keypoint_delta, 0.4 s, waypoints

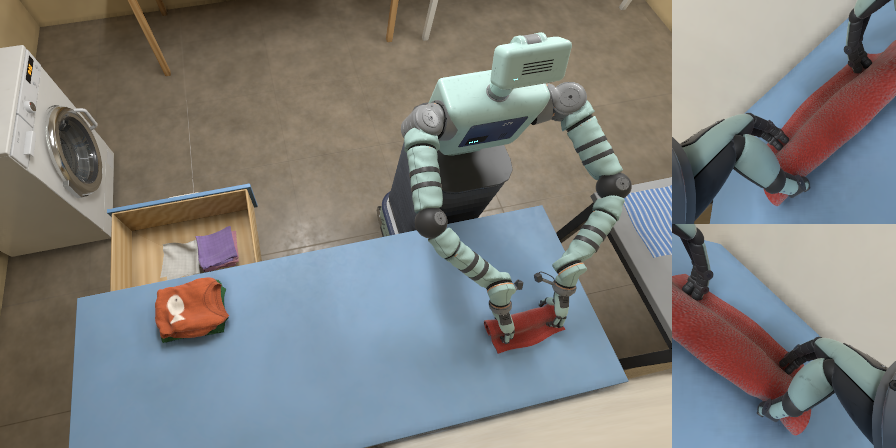R 544 1327 255, 12 99 2, 22 -1 -98, 52, tips 13 6 105, 18 72 106, 4 69 105. L 699 1327 299, -12 99 -3, -22 1 98, 50, tips 13 -7 105, 18 -70 105, 3 -70 105. Base. Camera 2147, 0 90 43, 100 0 0

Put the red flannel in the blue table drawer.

R500498498503499485496500514t500507500i500493500m500492500 L500497497503500488498500513t500494500i500508500m500508500 B500500500
